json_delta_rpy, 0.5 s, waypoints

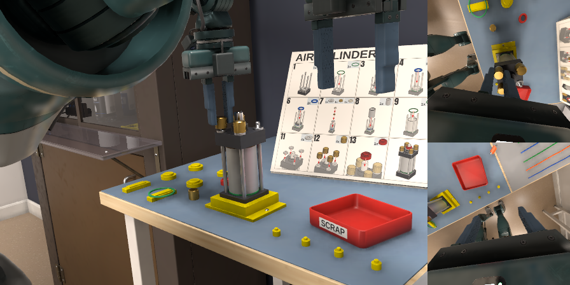R 364 -249 250, 1 -1 -100, -24 -97 0, 82. L 426 53 174, 0 0 -100, 92 -39 0, 20. Base. Camera -113 -530 310, 65 73 -22, 73 -68 -8

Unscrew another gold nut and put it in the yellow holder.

{"right": {"position": {"x": 0.3, "y": 0.0, "z": -0.3}}, "left": {"position": {"x": 0.5, "y": -0.2, "z": 0.0}, "rotation": {"roll": -0.1, "pitch": -0.2, "yaw": 17.8}, "grip": 0.13}}
